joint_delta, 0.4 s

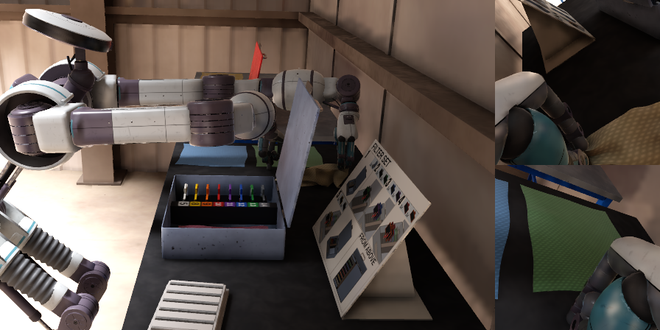R joints 132 17 -102 93 81 -46 27, 757 199 869, -1 -1 -100, 57 82 -1, 0, tips 30 54 100, 26 60 154, 8 55 93. L joints 125 10 -79 23 116 -87 -78, 983 81 927, -1 0 -100, 2 100 0, 0, tips 21 -51 151, 29 -69 154, 6 -67 152. Torso joints 307. Base. Camera 593 -1654 1535, 4 94 -34, 100 -3 3

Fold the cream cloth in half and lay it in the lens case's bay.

R500499500500498500502500t500501500i499504501m500500500 L500505501510500501506500t504473488i500519492m500505497
